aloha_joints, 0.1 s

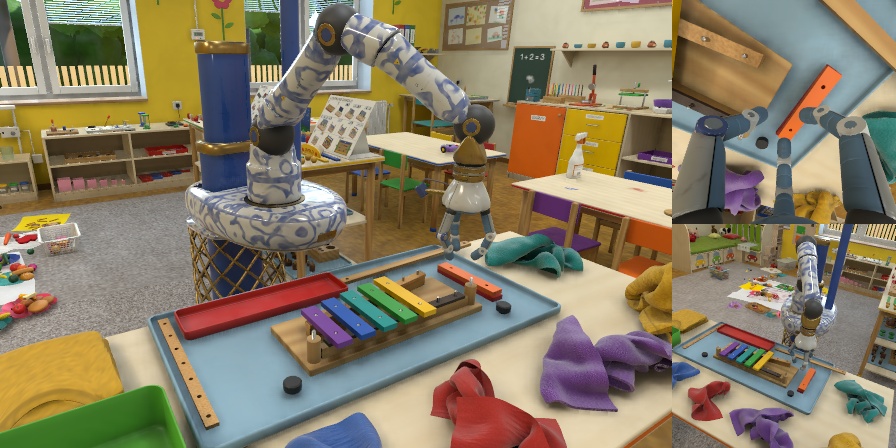R joints 3 40 21 90 -17 53 -57, 564 104 96, 0 -1 -100, 15 99 0, 41, tips 0 -30 146, 24 14 146, -25 14 147. Torso joints 464. Base. Camera 1041 -669 466, -70 63 -34, 67 74 1
[0.048, 0.702, 0.370, 1.569, -0.303, 0.926, -0.996, 0.29, 0.000, -0.030, 0.146, 0.024, 0.014, 0.146, -0.025, 0.014, 0.147, 0.464, 0.000, 0.000, 0.000]

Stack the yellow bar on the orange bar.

[0.176, 0.667, 0.366, 1.617, -0.294, 0.912, -1.113, 0.29, 0.000, -0.030, 0.146, 0.024, 0.014, 0.146, -0.025, 0.015, 0.147, 0.464, 0.000, 0.000, 0.000]
